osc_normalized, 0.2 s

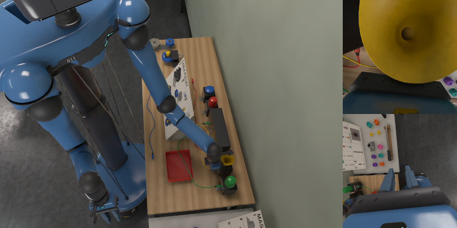R 404 -315 313, 42 -13 -90, -64 -75 -19, 30. L 565 212 56, 8 8 -99, 70 -71 0, 10. Base. Camera 700 -313 1379, -34 41 -85, 77 63 0

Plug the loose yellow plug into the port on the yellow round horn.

[0.000, 0.000, 0.000, 0.000, 0.000, 0.000, 0.35, 0.000, 0.000, -0.003, -0.001, 0.003, -0.001, 0.51, 0.000, 0.000, 0.000]
